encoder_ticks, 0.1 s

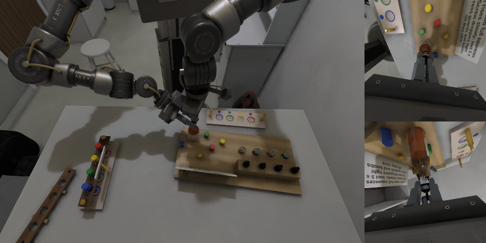R joints 53 44 -96 119 0 -32 62, 479 -74 137, 52 67 -53, -79 61 0, 20. L joints 98 -14 -116 79 -64 12 56, 481 -71 172, 0 0 -100, 79 -62 0, 4. Torso joints 789. Base. Camera 799 -193 666, -53 13 -84, 25 97 -1
2652,2554,956,3406,2044,1682,2752,20,3159,1889,731,2952,1319,2187,2690,4,789,0,0,2048

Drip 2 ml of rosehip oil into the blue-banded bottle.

2655,2551,956,3406,2039,1675,2757,0,3159,1889,731,2953,1319,2187,2691,23,789,0,0,2048
